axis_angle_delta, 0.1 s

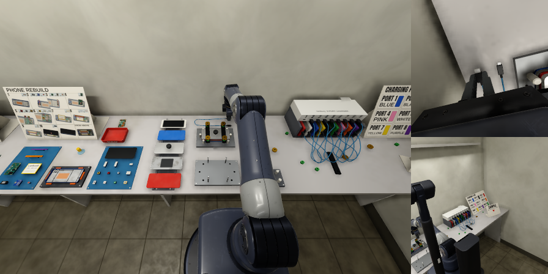R 744 2 810, 12 -6 -99, -99 0 -12, 15. Base. Head 0 52. Camera 17 154 1541, 61 0 -79, 0 -100 0

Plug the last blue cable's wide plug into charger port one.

position: -0.3 0.3 2.4; rotation: -0.39 -0.17 0.90 2.5; gripper: 0.0
base: 0.0 0.0 0.0
head: -0.2 -0.2
